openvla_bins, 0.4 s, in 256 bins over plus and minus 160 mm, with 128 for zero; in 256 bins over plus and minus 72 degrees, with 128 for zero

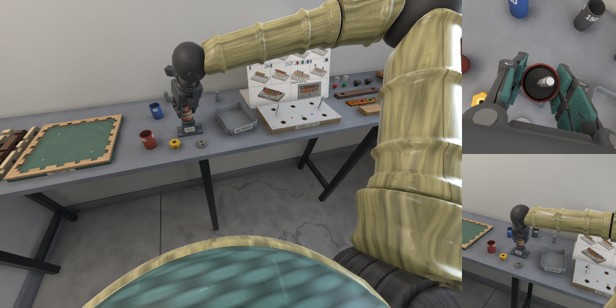R -170 -170 627, -31 22 92, 82 -42 38, 42. Camera 454, 0 -68 -74

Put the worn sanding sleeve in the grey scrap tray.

128 100 98 128 128 128 89
